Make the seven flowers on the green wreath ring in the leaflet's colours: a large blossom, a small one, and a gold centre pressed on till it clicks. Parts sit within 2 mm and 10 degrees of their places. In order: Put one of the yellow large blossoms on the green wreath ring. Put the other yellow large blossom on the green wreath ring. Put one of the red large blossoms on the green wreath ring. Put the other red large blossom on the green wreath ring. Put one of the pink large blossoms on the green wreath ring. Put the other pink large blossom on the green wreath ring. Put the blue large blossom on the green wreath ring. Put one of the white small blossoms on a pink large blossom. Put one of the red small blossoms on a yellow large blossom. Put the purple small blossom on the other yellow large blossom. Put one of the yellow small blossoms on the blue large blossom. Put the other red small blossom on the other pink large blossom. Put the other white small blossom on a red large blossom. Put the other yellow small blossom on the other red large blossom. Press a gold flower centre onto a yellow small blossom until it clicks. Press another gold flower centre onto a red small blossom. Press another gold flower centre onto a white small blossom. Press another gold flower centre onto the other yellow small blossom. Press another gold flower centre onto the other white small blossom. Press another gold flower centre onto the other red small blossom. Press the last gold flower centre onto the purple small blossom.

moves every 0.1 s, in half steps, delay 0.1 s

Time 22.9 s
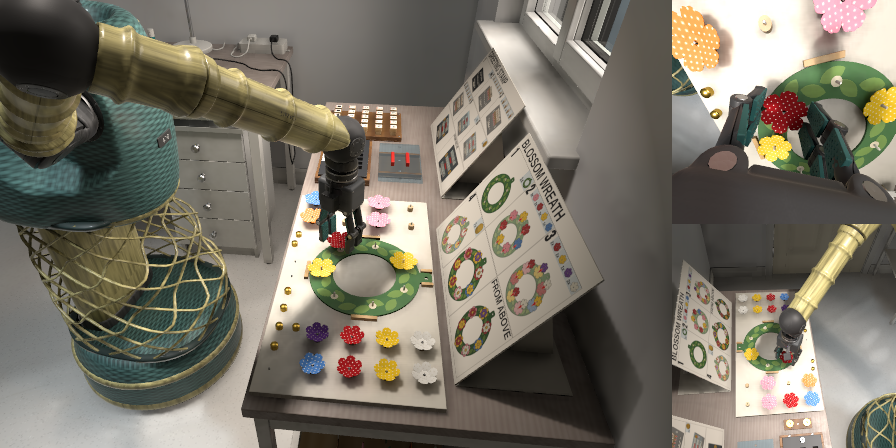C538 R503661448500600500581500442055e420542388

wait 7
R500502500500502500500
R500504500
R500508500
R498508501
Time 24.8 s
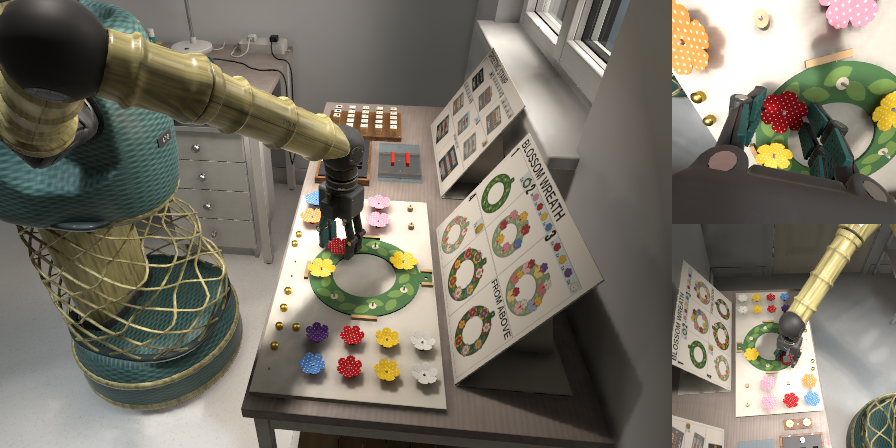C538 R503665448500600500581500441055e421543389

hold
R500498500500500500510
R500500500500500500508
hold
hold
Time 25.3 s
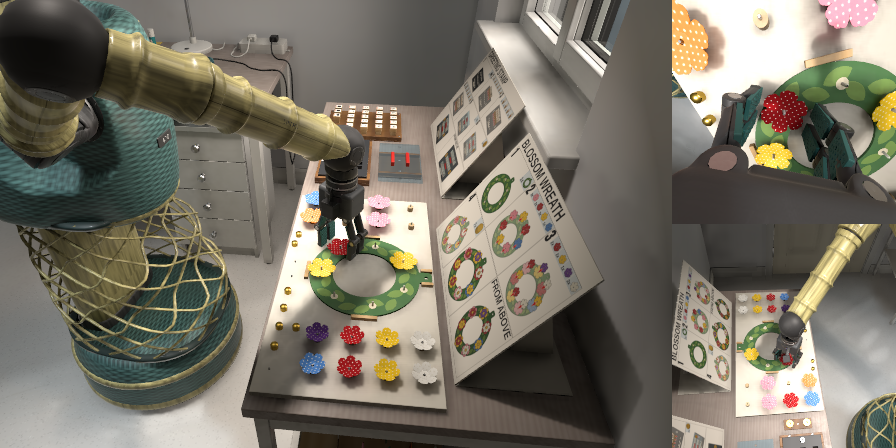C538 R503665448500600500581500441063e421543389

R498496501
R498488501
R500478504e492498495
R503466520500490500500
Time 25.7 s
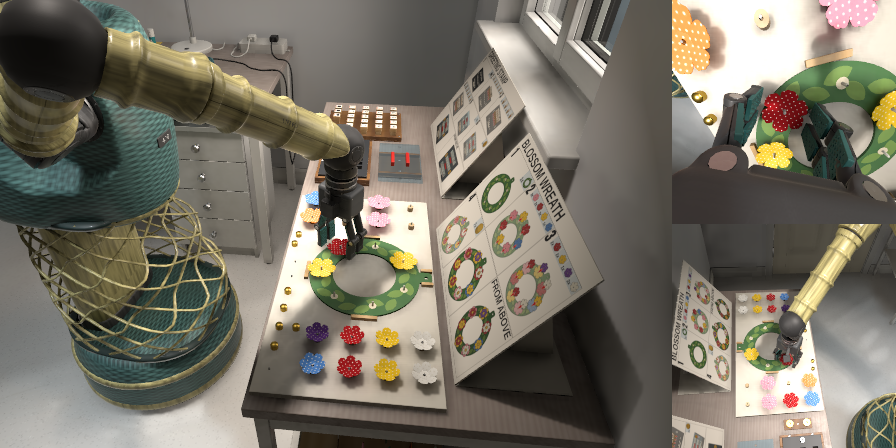C538 R503664448500600500581500441063e421543389

R505460539500478500500
R508468570500472500500
R509482595500470500500e544494546
R509494607501468502500e554500554
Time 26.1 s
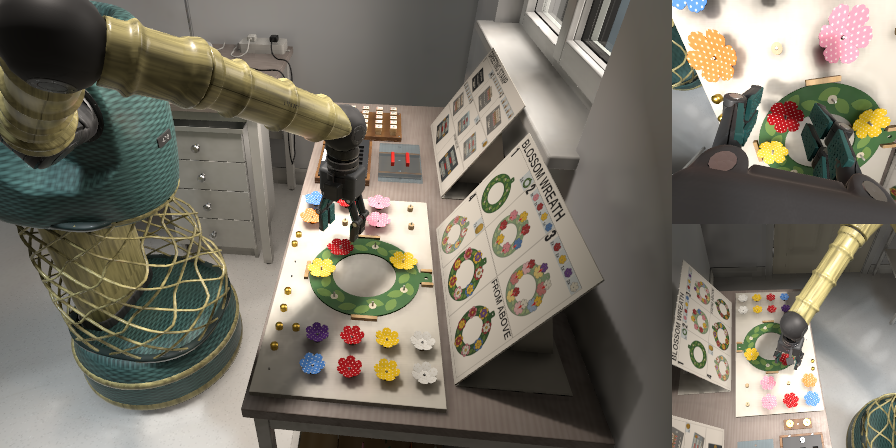C538 R504657457500600500588500452063e422541392

R511498606501468502500e554502558
R508502598500470500500e550506554
R507504585500470500500e543508544
R506506567502470499500e535512535
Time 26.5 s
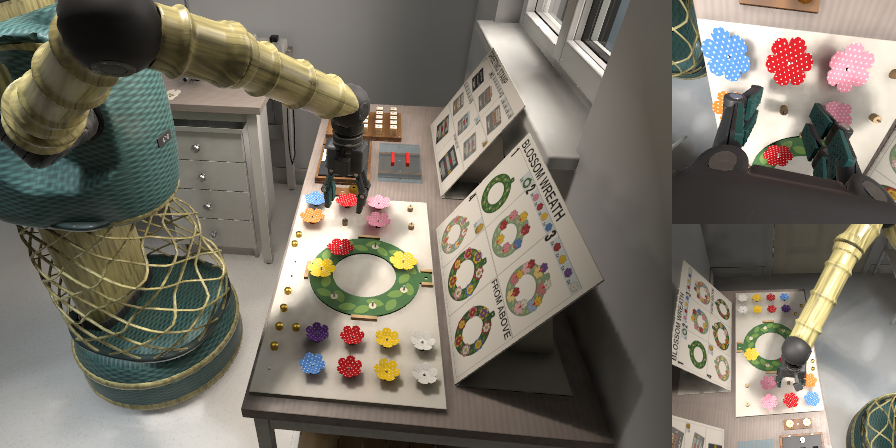C538 R507657481499600500597501476063e436541406

R505508551502470499500e528514523
R503510531502472499500
R501512513500474500500
R500510504500482500500
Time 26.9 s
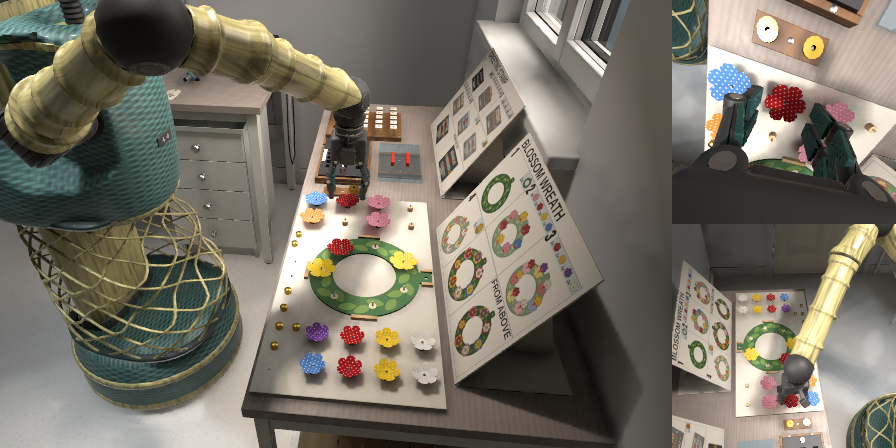C538 R508658490500600500600500495063e440543409

hold
R498500501502498499500
hold
R500500500
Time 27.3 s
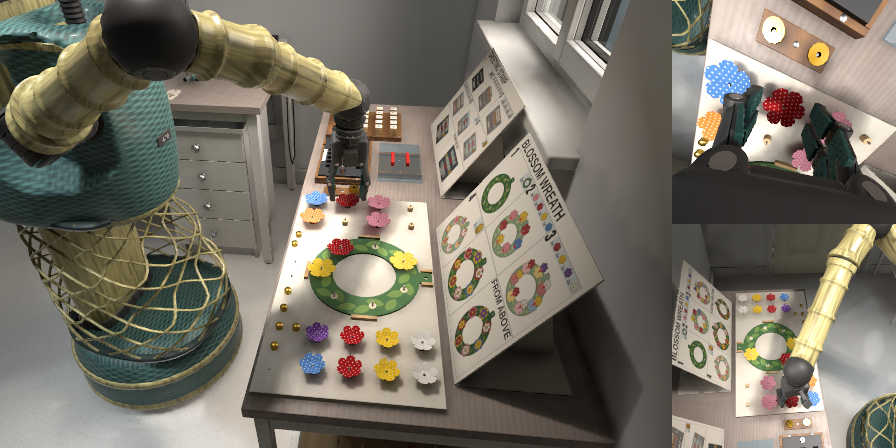C538 R508659490500600500600500504063e441545409

hold
hold
hold
R501506502
R501512502
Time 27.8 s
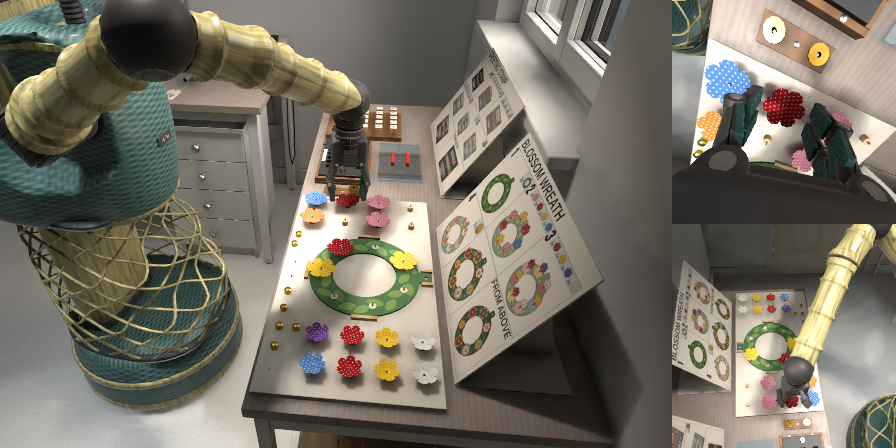C538 R508659490500600500600500504063e441545409

R501516502
R500516500500502500500
R500514500
R500508500
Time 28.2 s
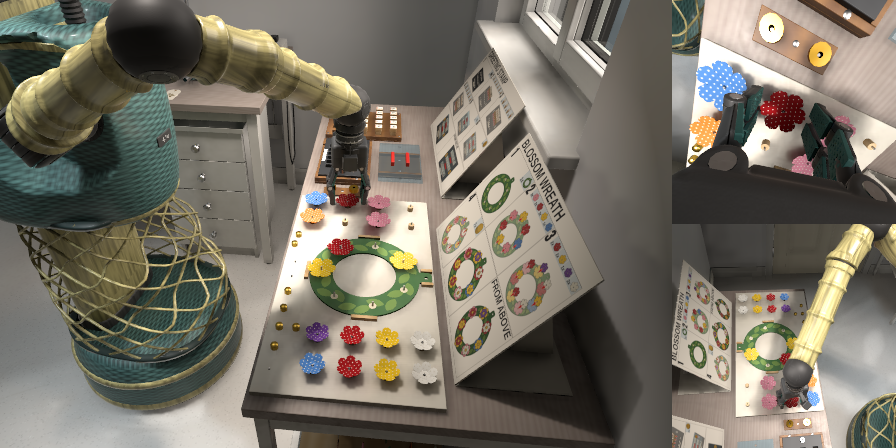C538 R508663491500600501600500503063e442546410

hold
R500500500
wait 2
R498500501500500500492
hold
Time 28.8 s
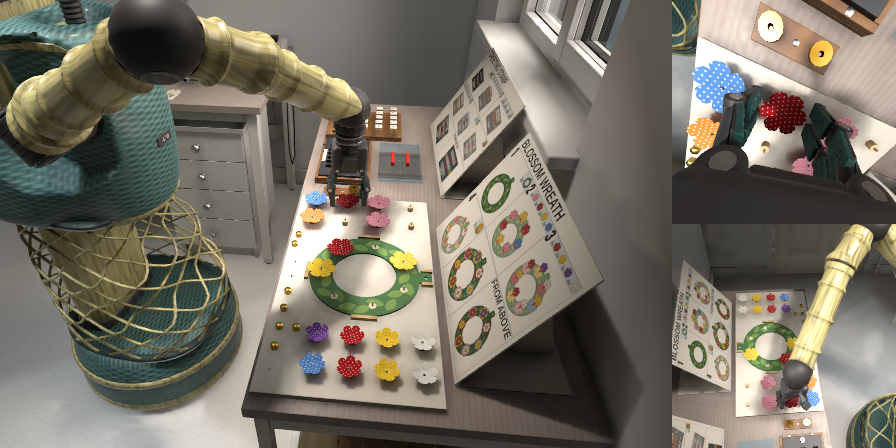C538 R508664491500600500600500503063e443546410

hold
hold
R500494500
R500484500
R504472491e488496488
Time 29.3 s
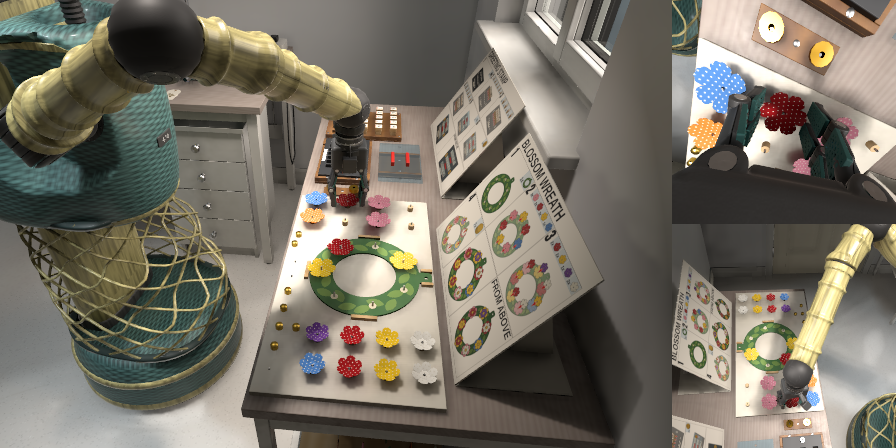C538 R508663491500600501600500503057e442545410

R510468470498502501500e481498477
R520472445
R531482420500504500500
R537490404500504500500e473516448
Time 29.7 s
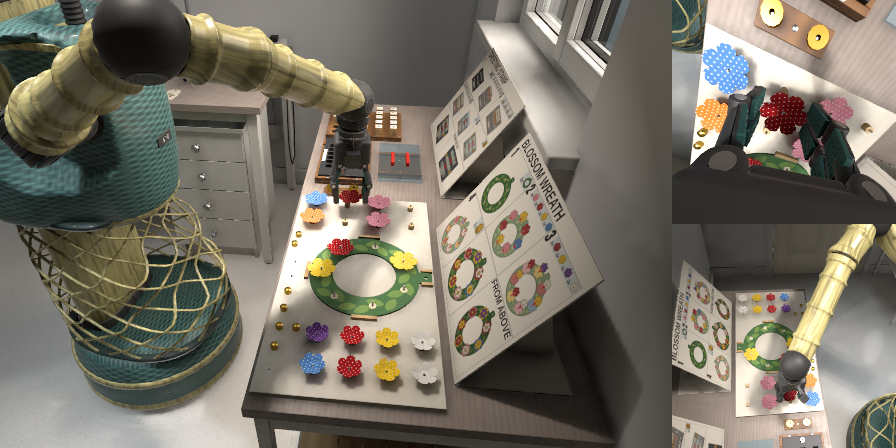C538 R510657484499600500600501502057e439545406

R539498399500504500500e475524447
R539500399500504500500e476524454
R539500399500504500500e478522460
R539500399498504501500e480520463
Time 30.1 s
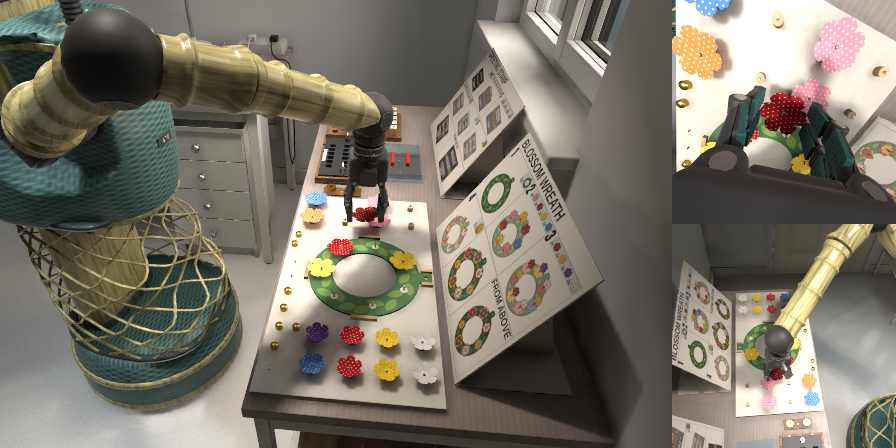C538 R518656463499600501600501499057e433550395

R538500397497504499500e484522466
R538500402499504498500
R536500405499504498500
R532502415500504500500
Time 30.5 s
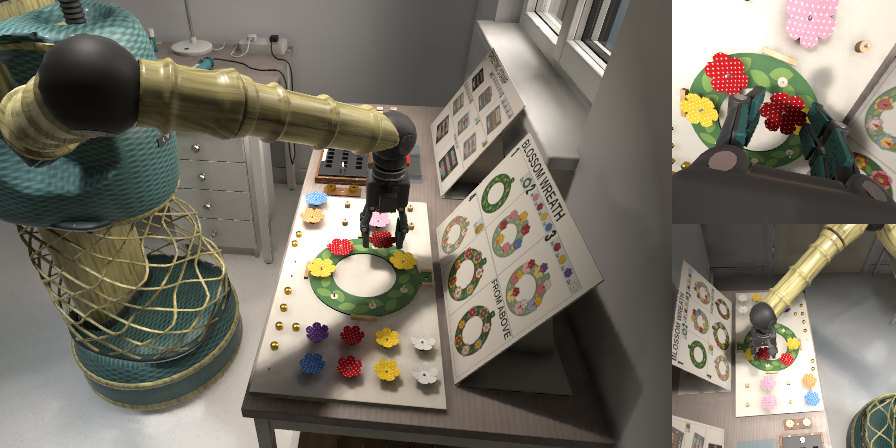C538 R526656441499600501600501496057e429554387

R530504423498504501500e494522483
R524506436497504499500
R521508450499504498500
R514508466499504498500
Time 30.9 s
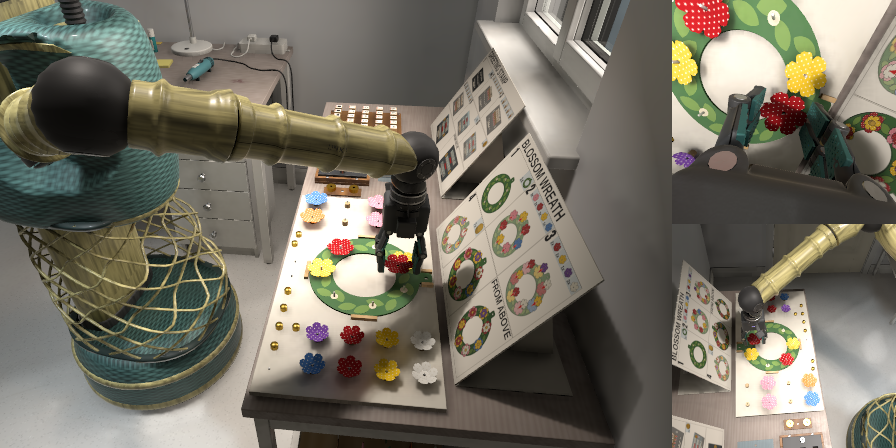C538 R532657424499600501600501493057e428559383

R508512479
R504512488499502498500
R502510496500502500500
R502506499500502500500
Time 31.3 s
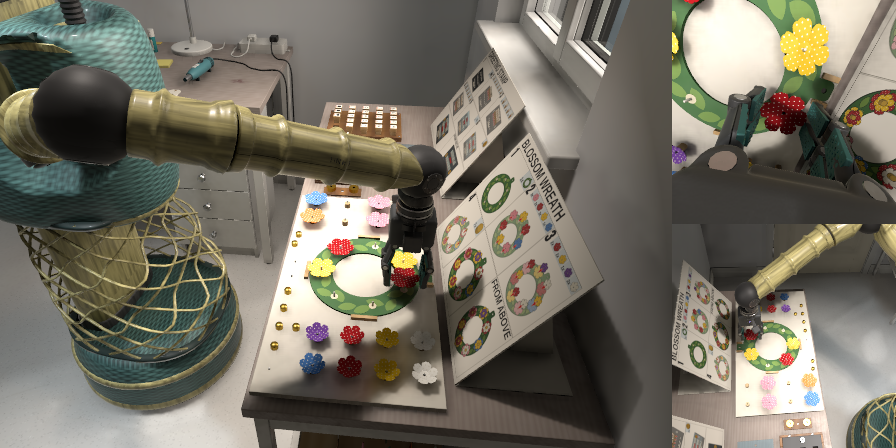C538 R534660418500600500600500491057e428561382

hold
R500500500
R498500501
hold
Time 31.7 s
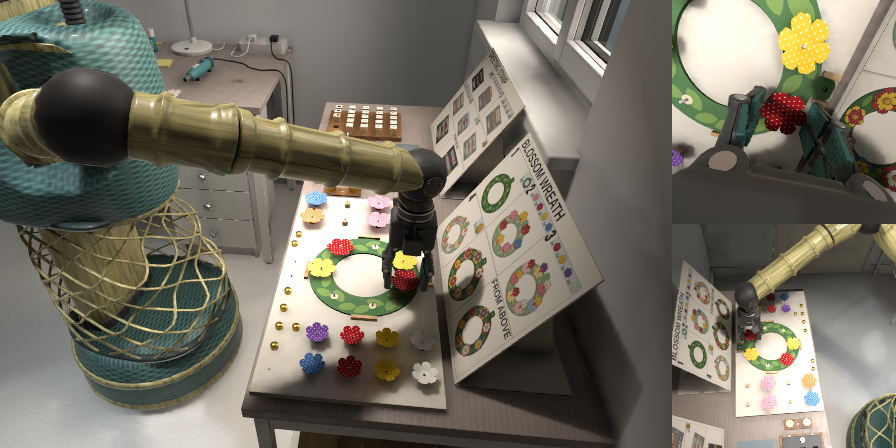C538 R535661418500600501600500490057e428561382

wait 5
R501500502
R501502502500502500500
R501504502
R501506502
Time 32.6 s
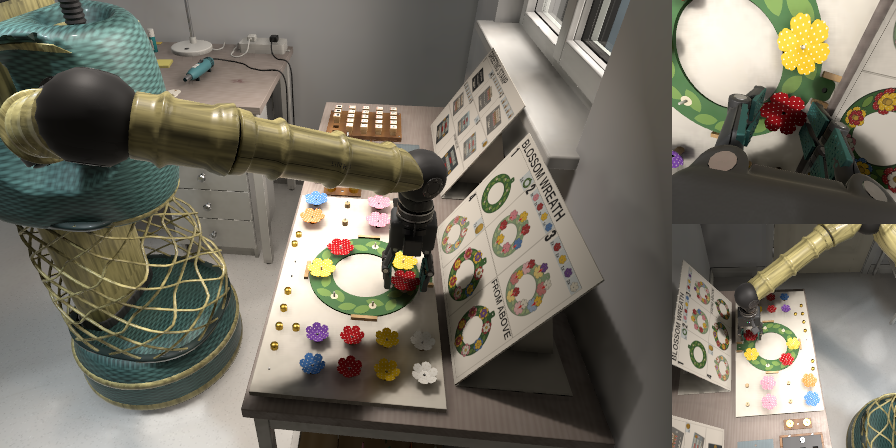C538 R535662418500600501599500489057e429562383

R500508500
R498508501
R498508501
R500508500
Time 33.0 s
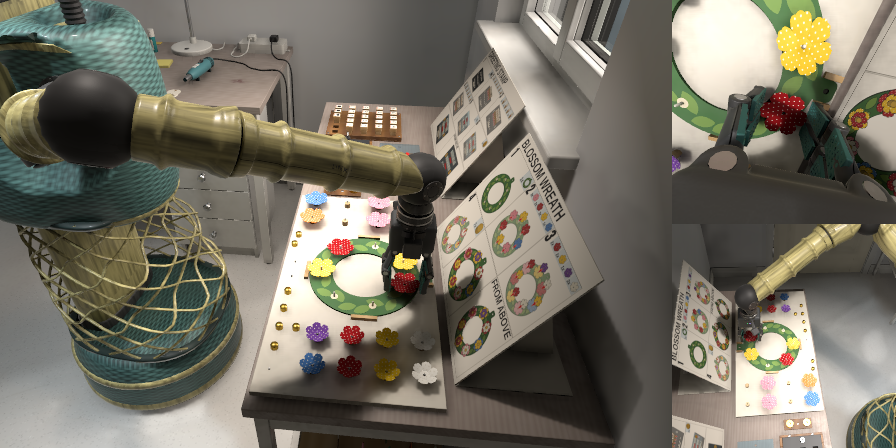C538 R535663418500600501599501489057e429562383

R501510502
R501510502
R498506501
hold
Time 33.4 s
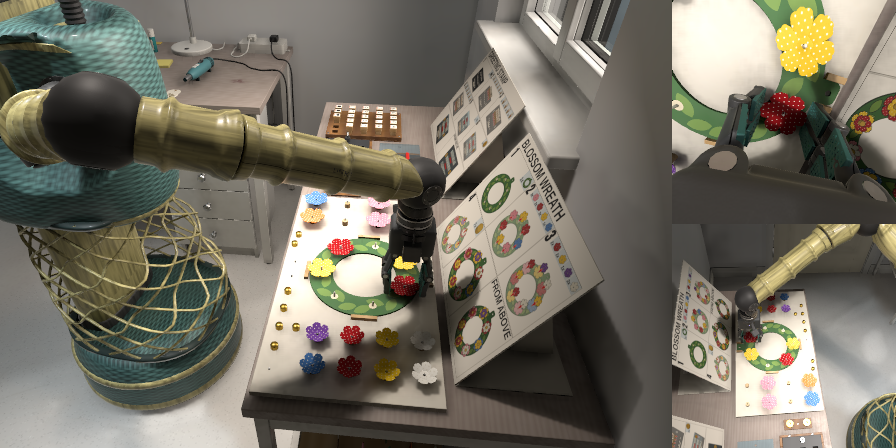C538 R535665418500600501599501489057e430563383

R500500500
hold
hold
R498498501500500500504
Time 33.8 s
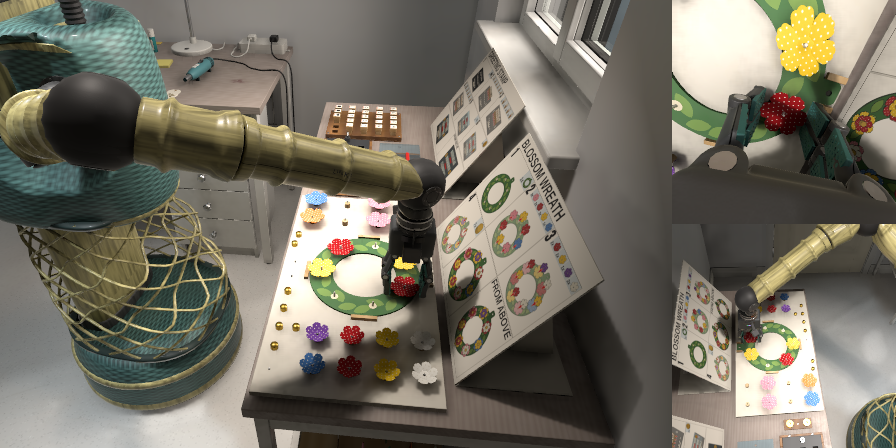C538 R535665418500600501599500489057e430563383

hold
hold
hold
R501494502e499502498
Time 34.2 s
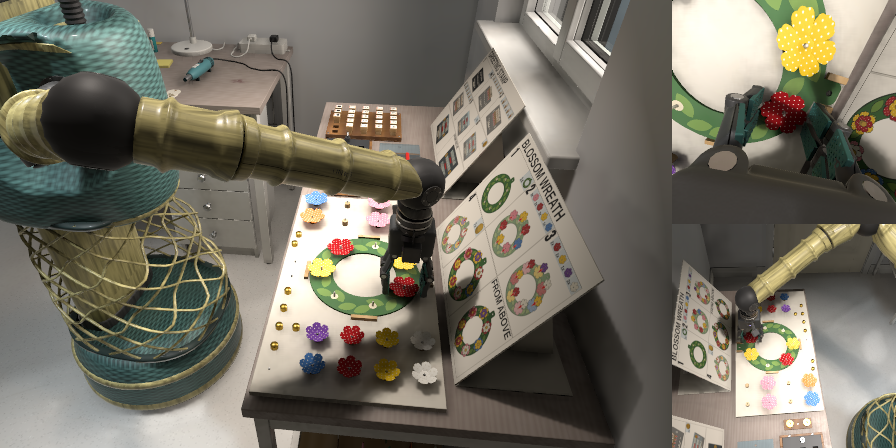C538 R535665418500600501599500489061e429563383

R501486502e496500498
R498474508e496490500
R496462521e497480507
R496460547e502476515
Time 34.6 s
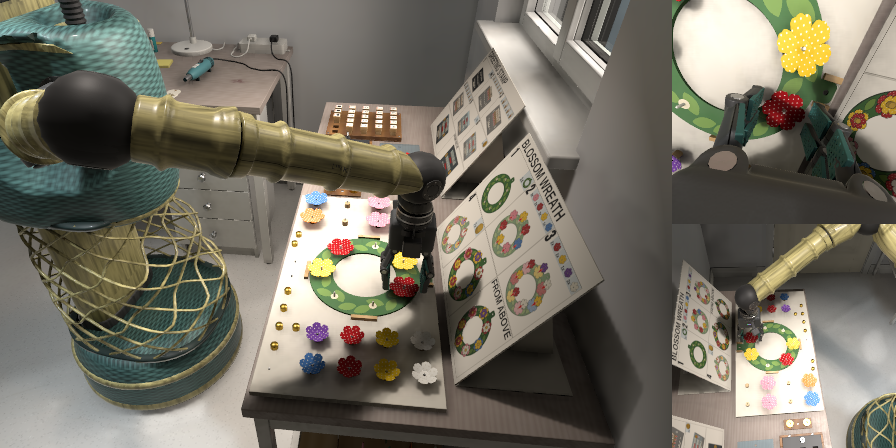C538 R534662419500600501599500489061e429562382

R492472575498498501500e511476526
R489486593498496501500e520478532
R487494602e525480536
R488498603500498500500e527482540
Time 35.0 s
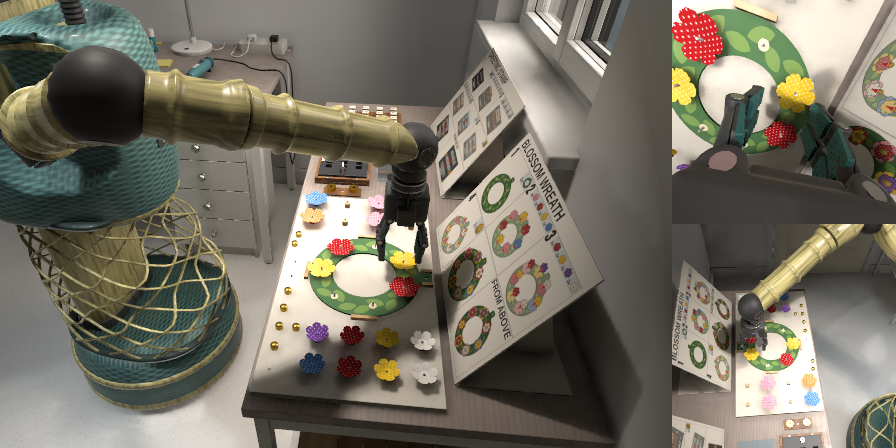C538 R533657436499600500600501491061e431557387

R489500605e529484543
R489500605502498499500e530484545
R488498603502496499500e528484546
R487498602e530488549
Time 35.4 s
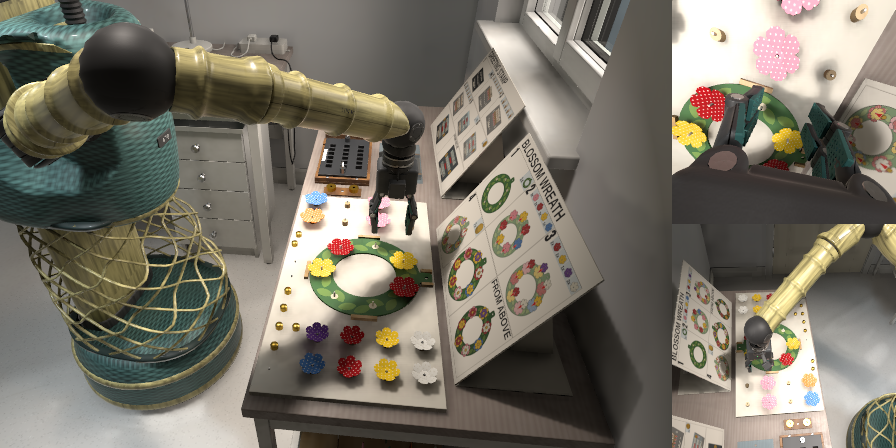C538 R531656458500600500600500493061e437553397

R488500599501498502500e530490549
R490502591501498502500e529492548
R490502579500498500500e526494543
R491504566502498499500
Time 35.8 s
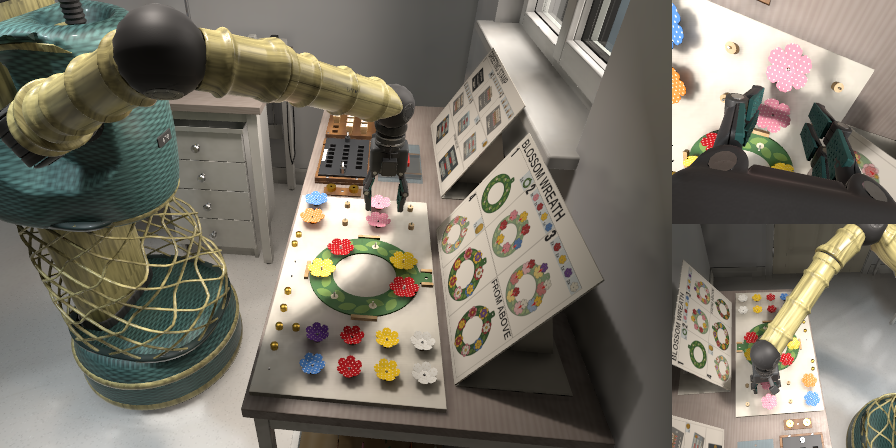C538 R528657478499600500600501494061e444550408

R493506554502496499500
R496510535
R498510520500498500500
R500508507
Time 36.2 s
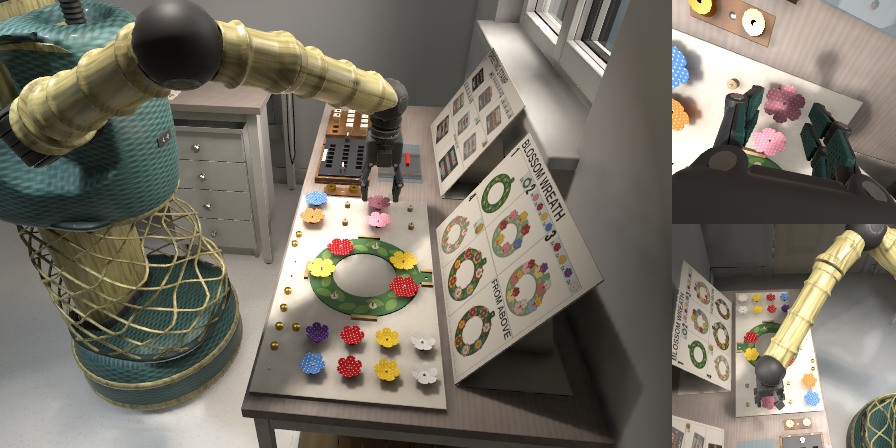C538 R527658488500600500600500496061e448550414

R501506502
hold
hold
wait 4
R497506499
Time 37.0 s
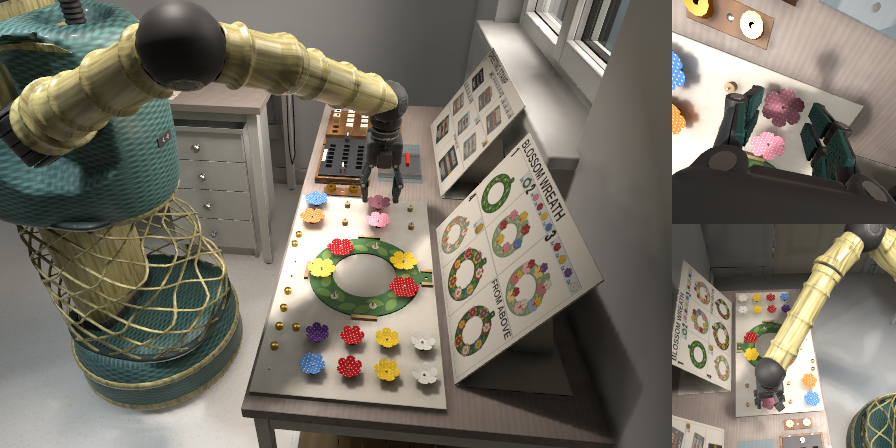C538 R527659489500600500600500497061e448550415

R497512499
R497516499
R498516501
R500512500
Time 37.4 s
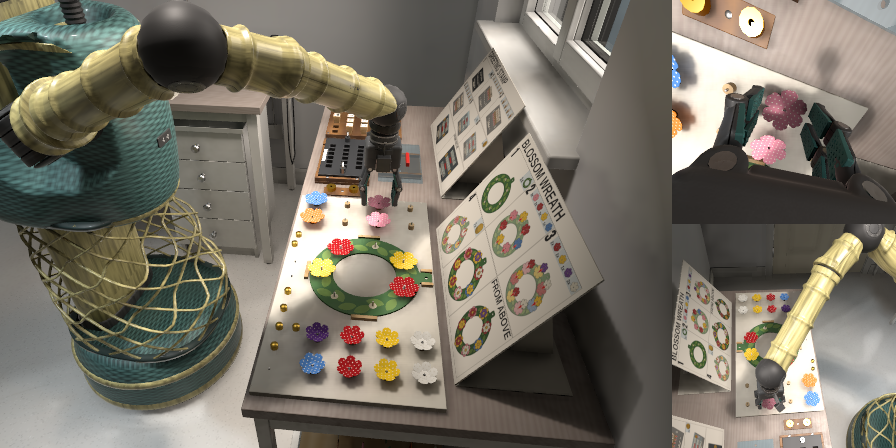C538 R527662488500600500600500497061e449551415

R500508500
hold
hold
hold
R500500500500500500493
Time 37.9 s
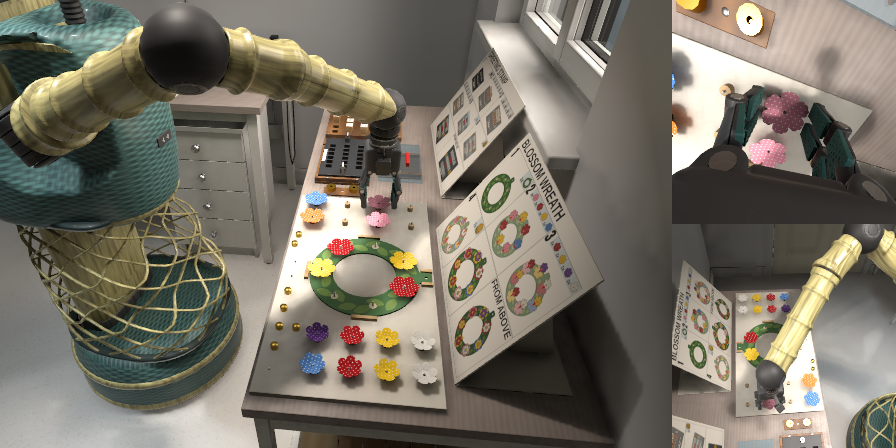C538 R527664488500600500600500497061e449552415

hold
hold
hold
R501494502
R500486500
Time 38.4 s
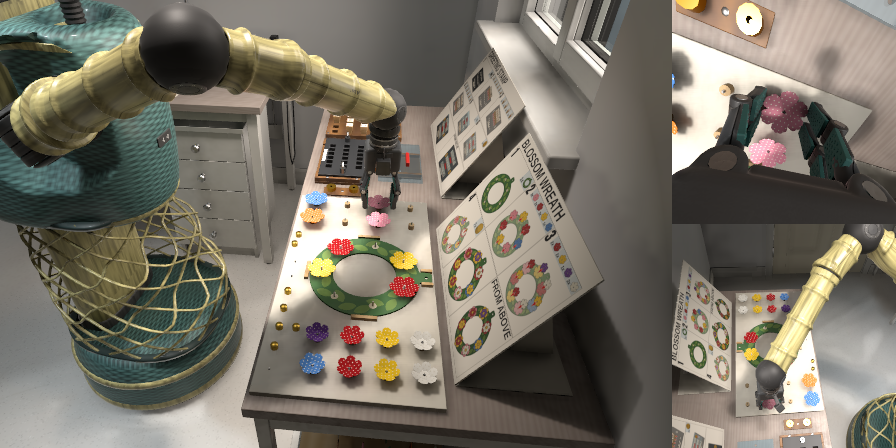C538 R527663488500600500600500497055e449552415

R498476492500496500500e490496487
R496468474500490500500e481496472
R494472448500484500500e471498457
R491482424500482500500e463504440
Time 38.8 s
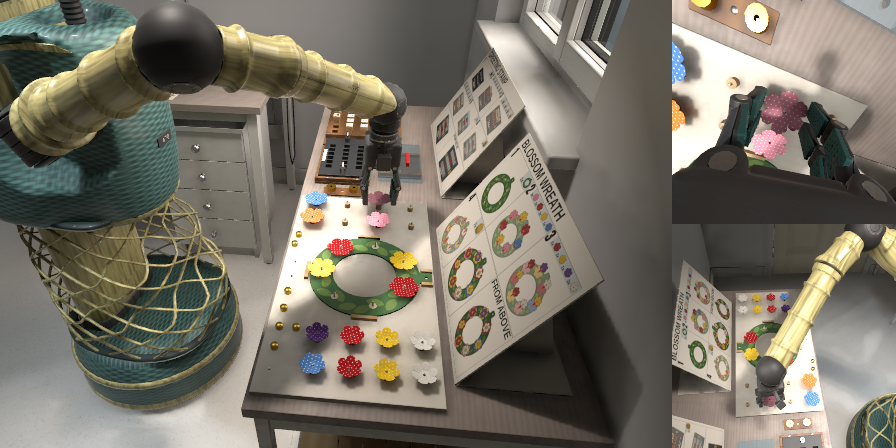C538 R527659486500600500600500500055e447551413

R488492409500480500500
R490498407501478502500
R492502414500478500500
R492506425498480501500e469518449
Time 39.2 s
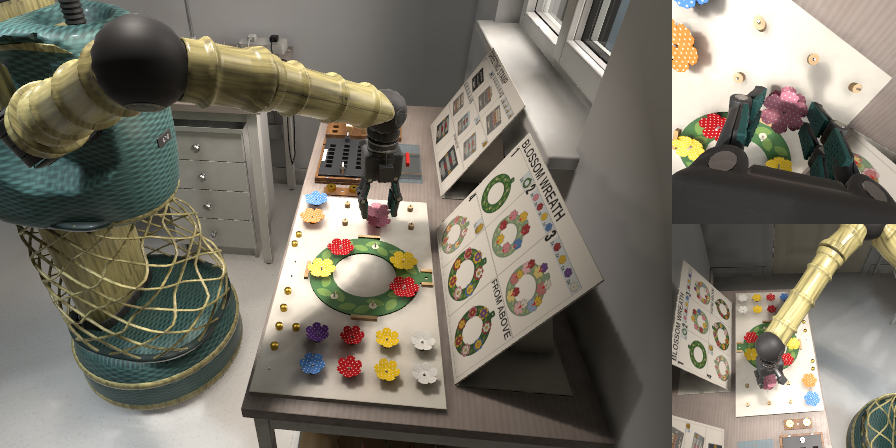C538 R524657468500600501599500515055e438552399

R492508437498480501500
R493512450498478501500
R496512467500480500500
R497512480500484500500
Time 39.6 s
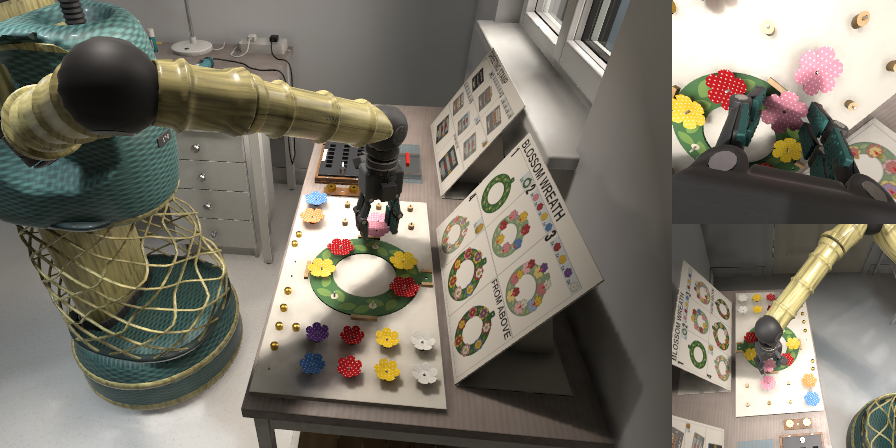C538 R523659454499600500595500531055e433556390

R500510488498488501500
R499506494498490501500
R500502500
R498502501499498498500
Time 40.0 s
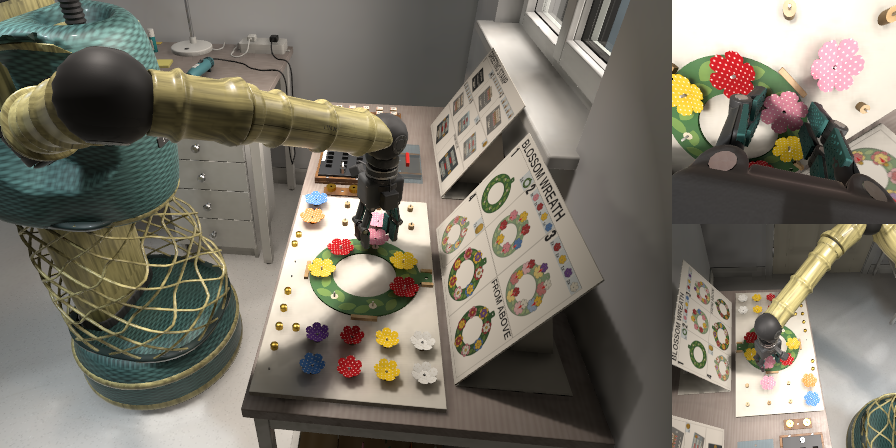C538 R522661451499600500591501541055e432557388

hold
R500500500
hold
hold
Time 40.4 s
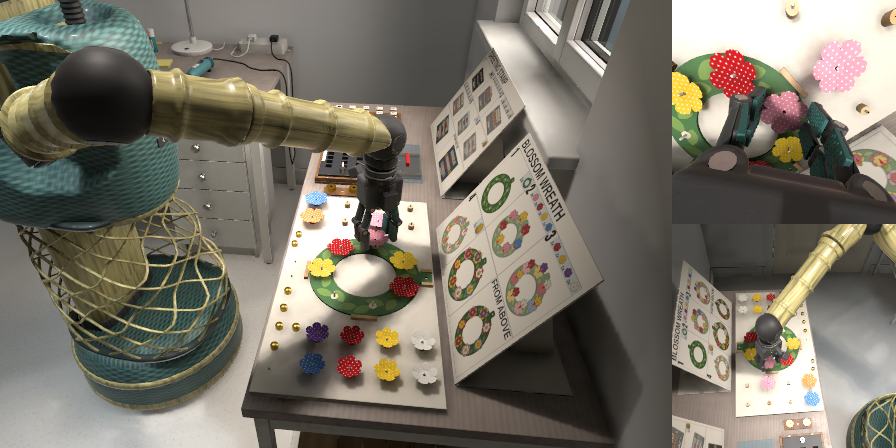C538 R522661451500600499591500541055e432557388

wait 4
R501500502501498502500
R501502502
R501504502500498500500
R501506502
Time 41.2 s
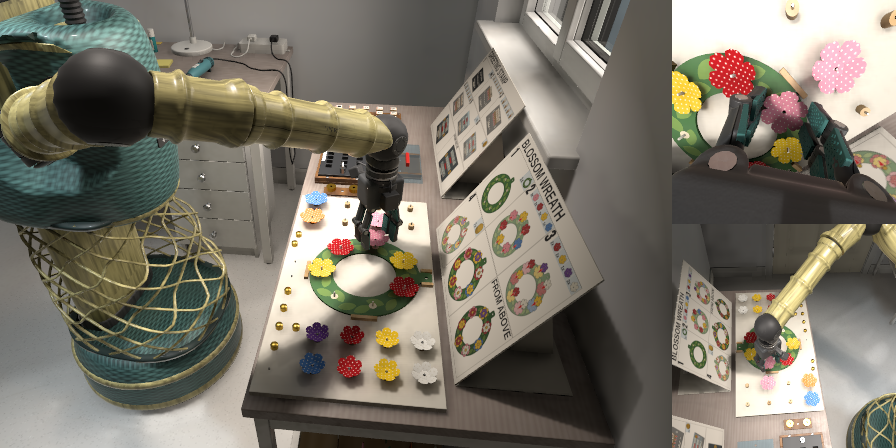C538 R522661451499600500591501542055e432558388

R501508502
R500510500
R498508501
R498508501e501510494
